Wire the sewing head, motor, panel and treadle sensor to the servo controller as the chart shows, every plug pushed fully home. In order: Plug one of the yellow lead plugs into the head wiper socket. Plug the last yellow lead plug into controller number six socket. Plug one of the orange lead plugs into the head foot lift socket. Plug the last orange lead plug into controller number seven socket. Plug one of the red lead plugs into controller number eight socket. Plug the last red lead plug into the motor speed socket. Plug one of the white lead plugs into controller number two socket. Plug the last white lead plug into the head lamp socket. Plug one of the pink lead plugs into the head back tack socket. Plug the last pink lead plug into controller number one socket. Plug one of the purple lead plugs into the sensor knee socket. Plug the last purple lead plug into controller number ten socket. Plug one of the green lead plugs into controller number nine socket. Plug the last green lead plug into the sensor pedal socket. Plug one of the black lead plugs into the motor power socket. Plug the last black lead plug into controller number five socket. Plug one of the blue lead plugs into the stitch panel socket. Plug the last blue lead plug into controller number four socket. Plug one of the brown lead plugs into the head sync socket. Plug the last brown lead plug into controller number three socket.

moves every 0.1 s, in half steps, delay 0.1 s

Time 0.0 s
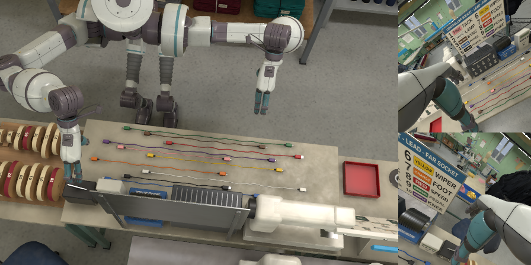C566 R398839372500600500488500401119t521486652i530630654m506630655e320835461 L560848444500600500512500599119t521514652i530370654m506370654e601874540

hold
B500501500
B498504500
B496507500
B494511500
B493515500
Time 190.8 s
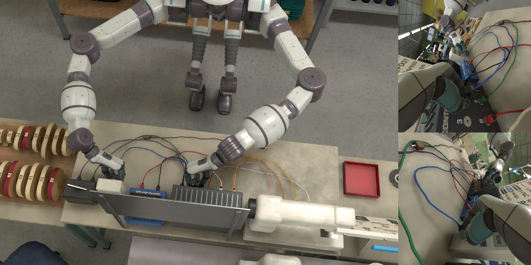C566 R411930382502583445599491489000t522544653i524573655m509556579e375880521 L498911371490585449599510496001t521457653i525428654m509445578e616865465

hold
R498510486500500500500t502522492i504478492 Lt502479493i503519493
R499508490t501510497i502490497 L499506492t501490497i502509497
R500502498t499500500i500501500 L500502498t499500500i500501500
R500502500t499499500 L500502500t500501500i500499500
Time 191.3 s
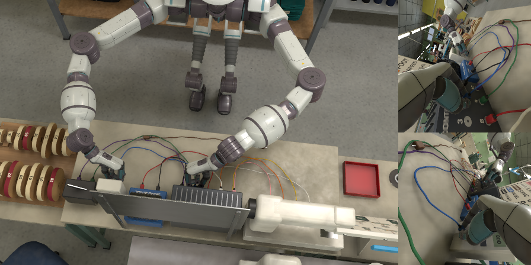C566 R411930382501583445599491489002t522543653i524574655m509556579e374880522 L498911372490585449599510496002t521458653i525427654m509445578e617864466

R502502500 L500502500
Rt500499500i499500500 Lt500500499i500499500
Rt500499500i499502500 L502500500t500501500i499499500
R499488508t500497500i499504500e493488511 L503490508t500501500
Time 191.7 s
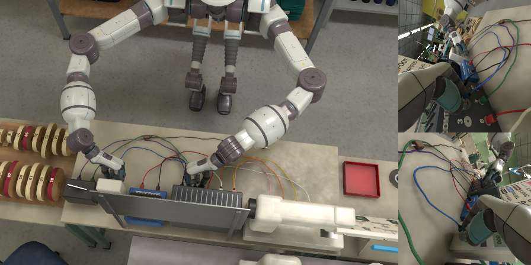C566 R411930382501583445599491489005t522541654i524576655m509556579e374880522 L498911372490585449599510497005t521460653i524425655m509445578e617864466

R500474518t501497499e487480522 L504474518
R501452536500504500500i500501499e475472540 L513456535500496500500i500500499
R507436554500506500500t500499500i500499500m500498504e467468553 L519442550500492500500t500501500m500500502
R513430567500516500500m500499509e459462570 L535446564500484500500i500498500
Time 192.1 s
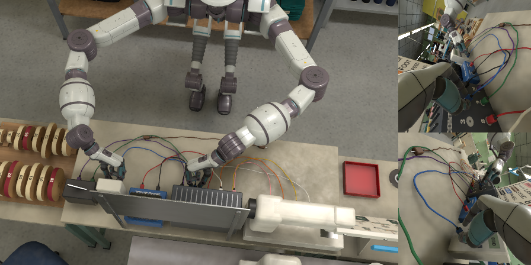C566 R411924387500583444599491487009t522538653i523578655m509555579e369874529 L500905376491585448600510499005t521460653i524425654m509445579e622858469

R522436574500524500500m500499509e458454580 L548460570500476498500m500501509
R527450569500532500500m500500503 L557478567498470498500t501501500m500501506
R530468561500536500500m499500503 L560494561500466498500i500499501m499500509
R531486550500538500500i500501500m499500503 L563506550500464500500t500501500m499500506
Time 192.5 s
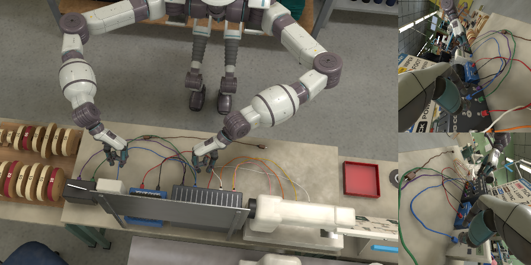C566 R415912401489583445595491469008t522537653i523578655m509554587e362865544 L510898390501584446598509516007t521462653i524423654m509446586e635847478

R532492544500538500500 L560510545500464500500m500500506e545482534
R532494542500536498500m500500503 L560512543500464498500
R532494542500536498500m500501503 L560510543500462498500
R532496540500538500500e499480510 L560510541500462498500
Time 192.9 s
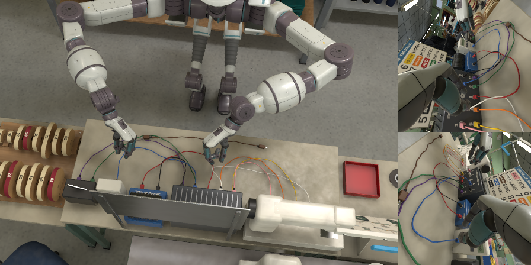C566 R421910411475583449583491445008t522538653i523579655m508554591e360860551 L524900400514584448591509540008t521462653i524422655m509446593e644845484

R531498536500540500500e501482504 L558510539500464498500
R531498534498538500500 L559512537499464496500
R531500534498538500500 L559514537499462496500
R531502536500538500500 L559516537499462496500e514498512
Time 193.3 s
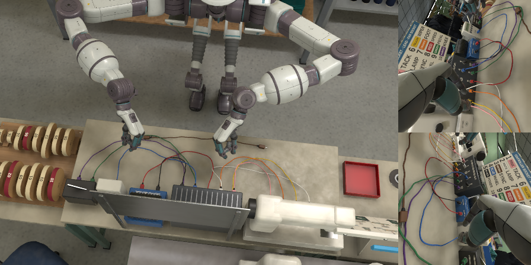C566 R427909419463582457565490425009t522538653i523579655m508555593e360858551 L537902408528584453578509562008t521462653i524422655m509446593e650846489

R531502534500540502500 L559518537500462498500e514498512
R531506534500540502500 L561520536500462498500e511498511
R531510534500538502500 L561524536499462496500e509500507
R531518534500538502500 L561528536499464496500e507506505
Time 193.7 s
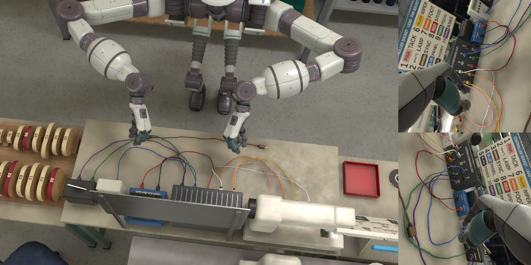C566 R433910427452582468542490410009t522538653i523579655m508555593e364856544 L550906416540583461558510581008t521462653i524422655m509446593e653846491

R529526535500540500500 L561534536501464496500e509508505
R529534535500540500500 L563544536502462498500
R531542534502538502500e538492435 L561552536499462496500
R529554533502534502500e540500434 L557560533499466496500
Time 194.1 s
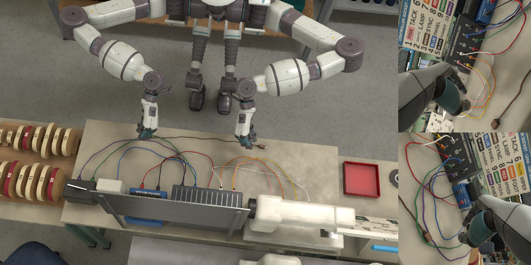C566 R439915435446582481516488402009t522538653i523579655m508555593e369855533 L563913424549583472536510593008t521462653i524422655m509446593e656849493

R524560527502528502500e537510441 L548564528501472496500
R515558518502520502500e528516454 L535560520502480498500
R510548513502514502500 L522548513502488498500
R505528507 L511528507
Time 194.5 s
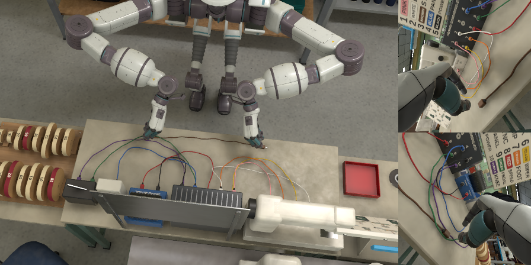C566 R443926440443582492499489401009t522538653i523579655m508555593e375857523 L572926430554582481519510598008t521462653i524422655m509446593e657854492

R503512504
hold
L500500502500498500500
hold
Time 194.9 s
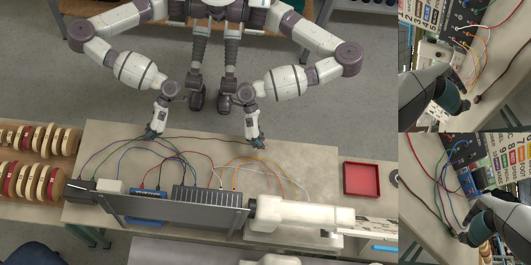C566 R443929441443582493497489401009t522538653i523579655m508555593e375858523 L573928430555582482518510598008t521462653i524422655m509446593e657855492

hold
hold
R502516500 L500518500
R502534500 L500536500e495510493
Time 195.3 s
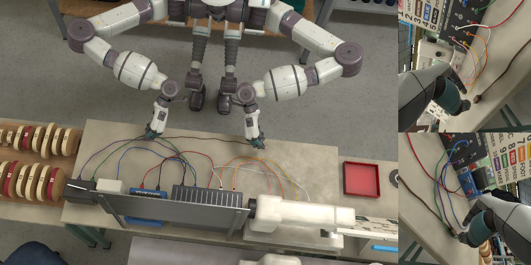C566 R443931441443582493497489401009t522538653i523579655m508555593e375859522 L573930431555582482517510598008t521462653i524422655m509446593e657856491

R502542498 L500546500
R500538498 L500538498
R500528500e505506493 L500528500
R500518502e503504496 L500520502
